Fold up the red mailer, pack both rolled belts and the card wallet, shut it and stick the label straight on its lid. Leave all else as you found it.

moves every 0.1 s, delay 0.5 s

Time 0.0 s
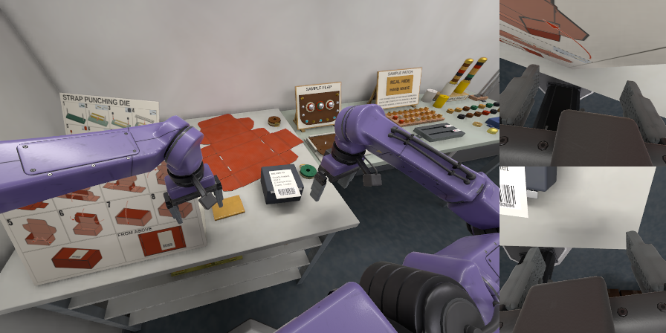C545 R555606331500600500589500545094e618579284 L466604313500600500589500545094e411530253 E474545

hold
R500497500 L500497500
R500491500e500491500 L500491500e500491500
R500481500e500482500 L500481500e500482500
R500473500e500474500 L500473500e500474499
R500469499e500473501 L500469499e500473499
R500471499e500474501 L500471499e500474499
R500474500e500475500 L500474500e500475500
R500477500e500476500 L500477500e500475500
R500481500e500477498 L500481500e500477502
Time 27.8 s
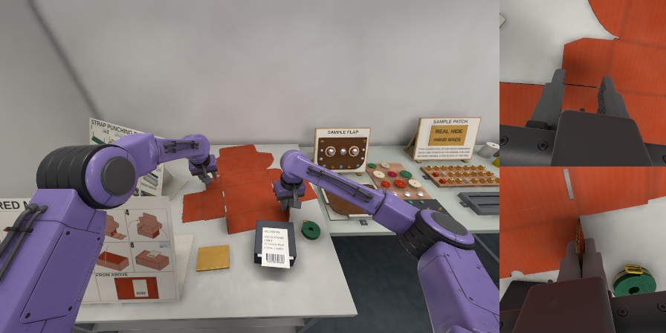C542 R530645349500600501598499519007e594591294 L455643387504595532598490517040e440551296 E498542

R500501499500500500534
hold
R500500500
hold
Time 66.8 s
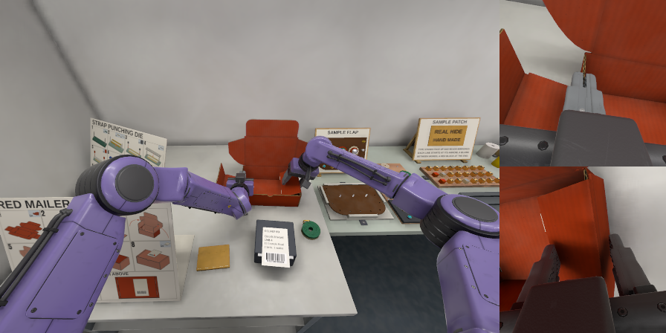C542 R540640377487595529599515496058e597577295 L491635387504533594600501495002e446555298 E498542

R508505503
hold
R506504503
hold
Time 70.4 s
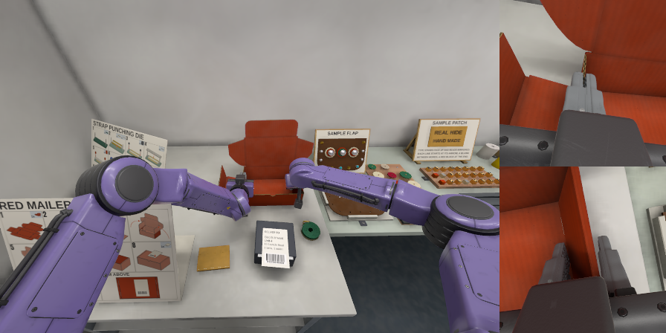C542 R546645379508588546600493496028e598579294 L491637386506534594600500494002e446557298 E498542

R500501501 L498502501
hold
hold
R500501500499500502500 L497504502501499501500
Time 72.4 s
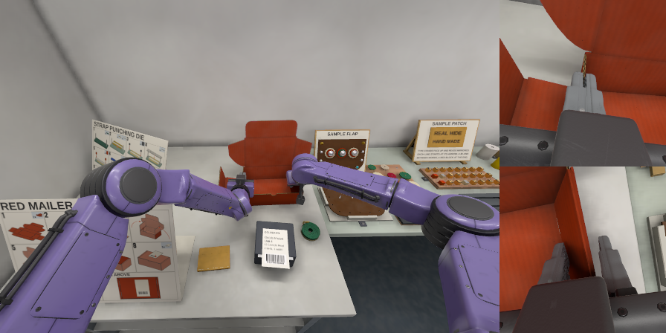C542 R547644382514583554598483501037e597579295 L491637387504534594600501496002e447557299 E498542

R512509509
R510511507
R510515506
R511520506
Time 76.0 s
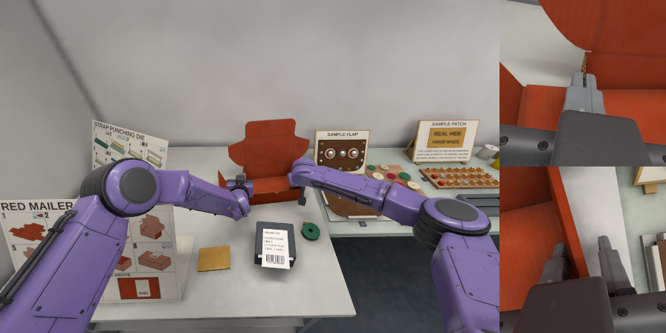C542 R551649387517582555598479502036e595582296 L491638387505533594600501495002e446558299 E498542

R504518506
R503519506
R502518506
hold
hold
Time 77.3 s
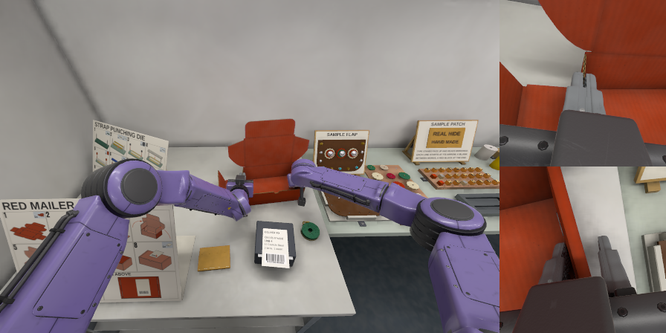C542 R551651388516582555598479502035e594583297 L491638388504533594600501495002e446558300 E498542

R492489506492494511500
R492487509488492515500
R493488509487492515500
R495492507491495511500
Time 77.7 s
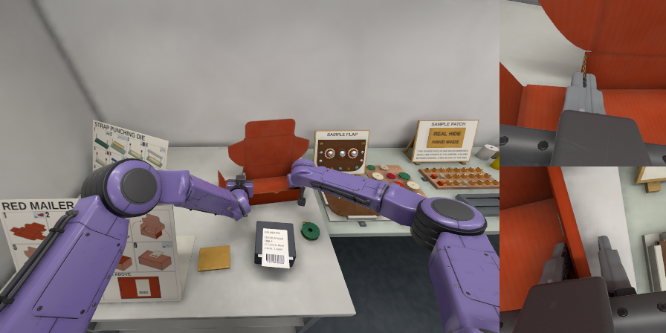C542 R551650387516582554598479502035e594582296 L491638387504533594600501495002e446557299 E498542

hold
hold
hold
hold
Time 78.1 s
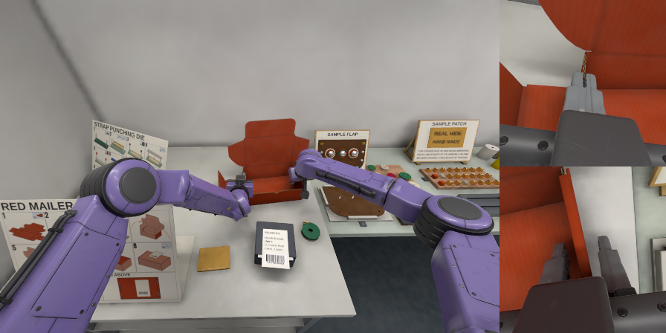C542 R548646388499590544599495512035e595580296 L491638387504533594600501495002e446557299 E498542

hold
R501503502
R501504503499500500500
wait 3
R501502502500500500473 L500506503501499501540
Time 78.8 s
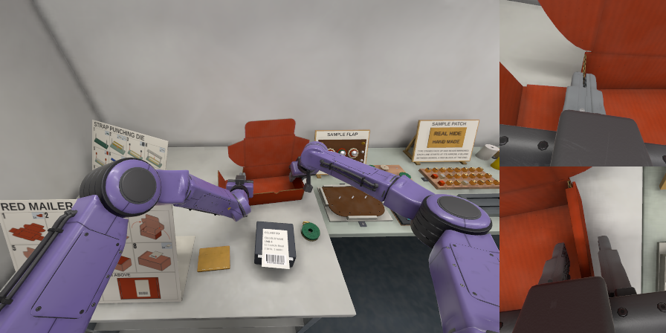C542 R547645389494591541599500514035e594580296 L491638387504533594600501495002e446557299 E498542

L500503503501499501540
L500500503500499501540
L501493502495495501540
L502487501489491500540
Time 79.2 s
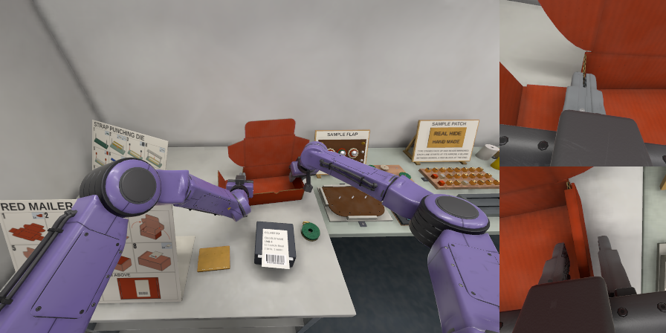C542 R548645389494591541599500514035e594580297 L491638387504533594600501495002e446557299 E498542

R500502501500500500494 L503482500484488499521
R499502501 L502482497481487498500
R495502503500499499500e495505502 L498483496480489496500
R489502506500497499500 L493484495479492494500
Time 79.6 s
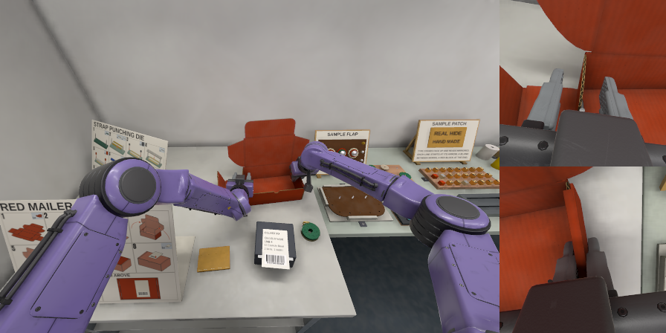C542 R548645389494591541599500514014e594580296 L491637387501537593600501498083e446556298 E498542

R484502508500496500500 L489486494479496491500
R482502508500496500500 L487486494480498489500
R481502508500496500500 L486487493481500487500
R482502508500496500500 L486487493481501486500
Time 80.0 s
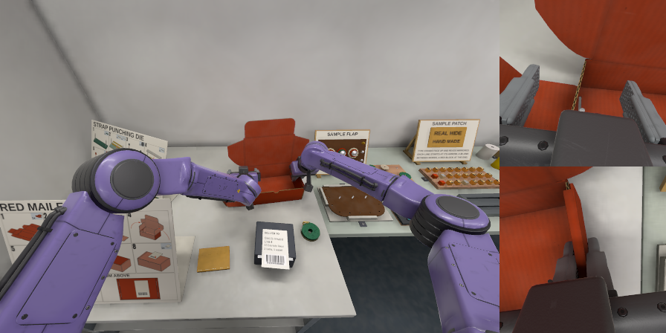C542 R547645389494591541599500514013e593581296 L491631386491555583599500511094e448549295 E498542

R482502508500496500500 L484490493480501486500
R482502508500496500500 L481493493480501486500e458514501
R482502508499496500500 L478496493481501486500e460518501
R483502508499496500500 L475499492481501486500e462521500
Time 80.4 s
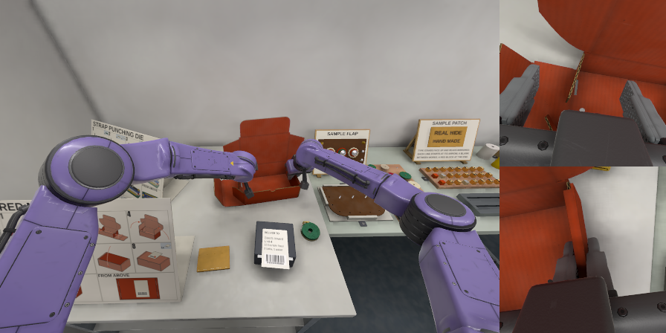C542 R542645392492591540598500519014e588581299 L487625383496574567598491516094e438544294 E498542

R482502508500495500500 L473501492481501486500e466522499
R483502507500495500500 L472502492481501486500
R488502505 L476503492482502486500
L479504492482503486500
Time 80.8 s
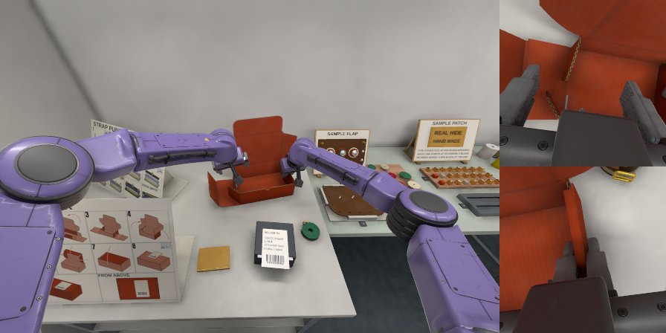C542 R536644395491591540597500523013e582582301 L481622381511587547596478519094e423547294 E498542

L474508490486503489500
L468511489490502492500
L474510491
L486506495
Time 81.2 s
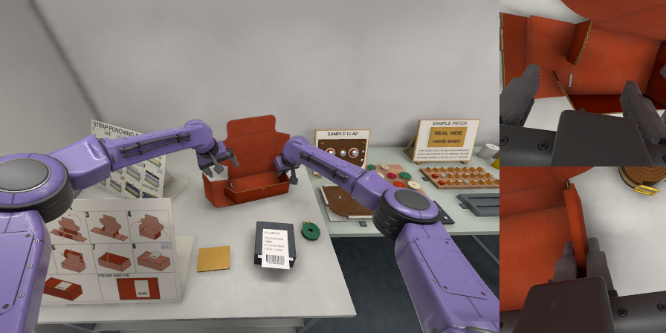C542 R531645397488591540596500529013e576583302 L471622377527593526591466524094e412555294 E498542

hold
hold
hold
L500500501
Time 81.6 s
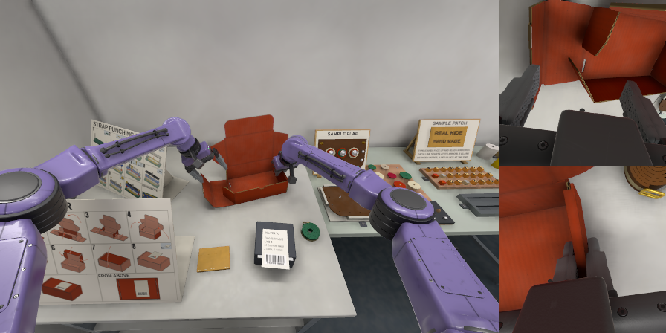C542 R530645397488591540596500529013e576583303 L462625374539591513588459526094e405561292 E498542

hold
hold
Le506488500
Le512478500
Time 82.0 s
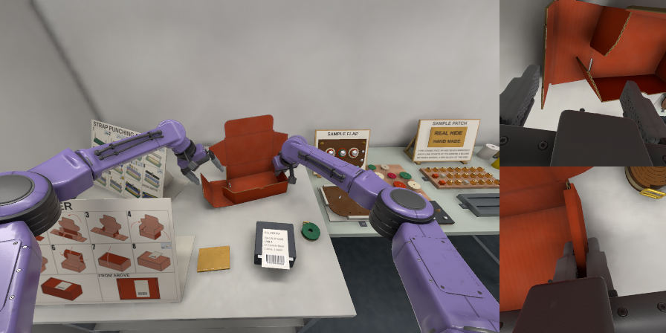C542 R530645397488591539596500529013e576583303 L461625373539591512588460526094e405561292 E498542

Le518471500
Le520472500
Le522475501
Le523477500
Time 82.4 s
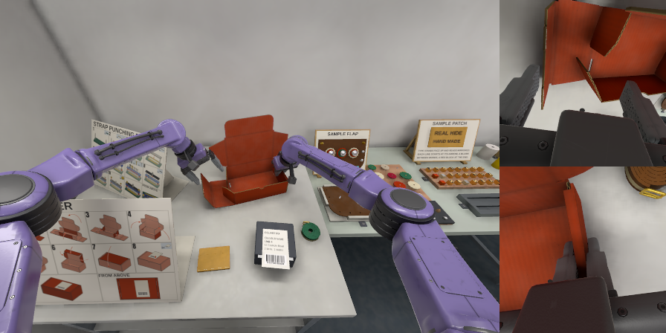C542 R530645397488591540596500529013e576583303 L461625373539591512588459526094e405560292 E498542

Le525479500
Le526481499
Le528484500
Le525488500
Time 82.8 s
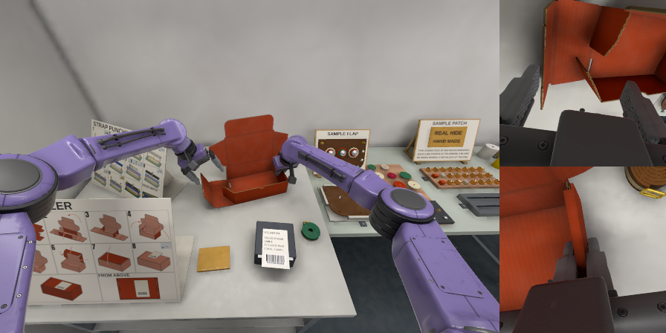C542 R530645397488591539596500529013e576583303 L461625373539591512588459526094e412550292 E498542

hold
hold
hold
L499503499
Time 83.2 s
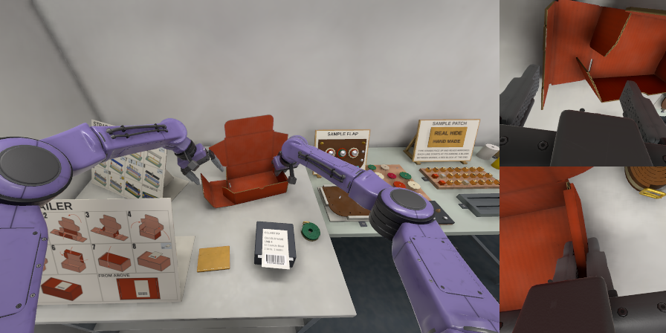C542 R530645397488591540596500529013e576583303 L461625374539591512588460526094e421543292 E498542

L493513490501499500500
L488526482
L486539478
L490544481
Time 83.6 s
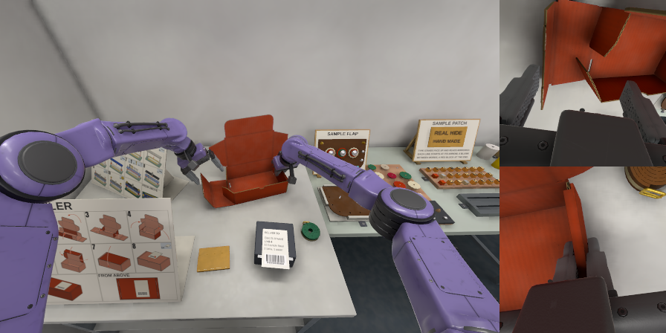C542 R530645397488591539596500529013e576583303 L461625374539591512588460526094e425541292 E498542

L496544487500500501500
L503537493
L515525501
L524514506501500499500
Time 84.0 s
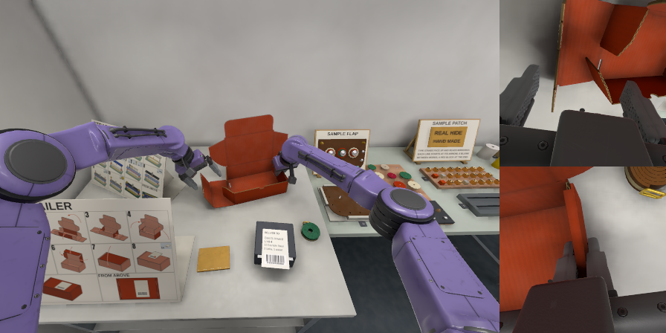C542 R530645397488591540596500529013e576583303 L457635368539591514587459527094e421540291 E498542

L529504509502500496500
L528499509502500492500
L524495508504500487500
L520492507505500484500
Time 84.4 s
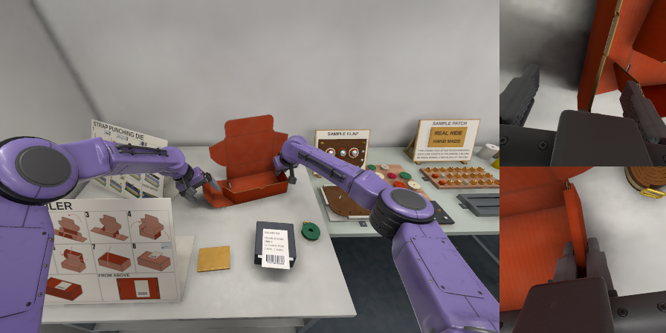C542 R530645397488591539596500529013e576583303 L458646365538592514588460527094e421545293 E498542

L515482508505500485500
L514470511504500487500
L516462517504500487500
L522463522504500487500
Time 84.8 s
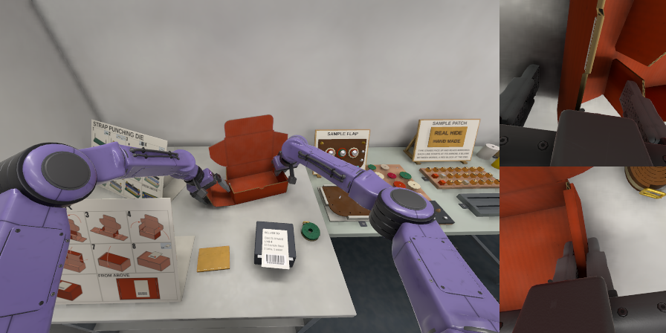C542 R530645397488591539596500529013e576583303 L469647368547586517583450525094e422549295 E498542

L527472526504500486500
L531481527504500487500
L523492519503500490500
hold
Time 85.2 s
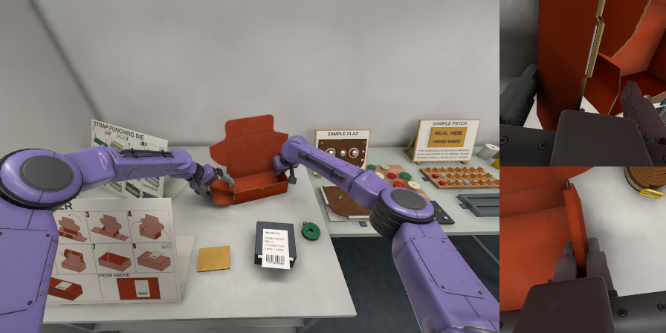C542 R530645398489591540596500528013e576583303 L474638372560578521574437522094e416551294 E498542

hold
hold
L500500501
hold
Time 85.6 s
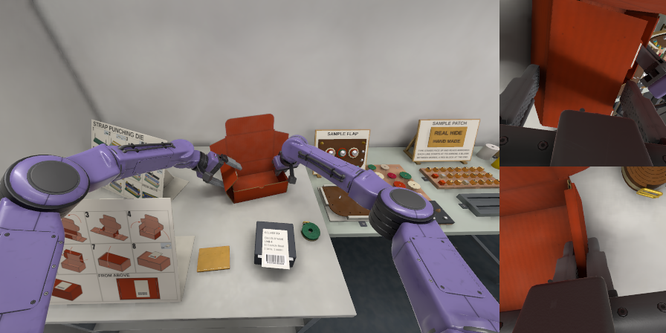C542 R530645398489591540596500528014e575582302 L483630380571567523564425519094e418557296 E498542

hold
Le495505500
Le489512500
Le485516499
Le483520498
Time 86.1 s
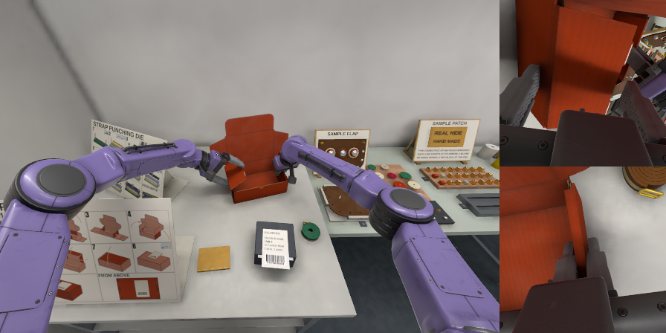C542 R530645398489591540596500528014e576582303 L483630381571566524563425519094e418558296 E498542

Le484521498
L501500500e485524498
Le487523497
L500502500500500500464e490523498
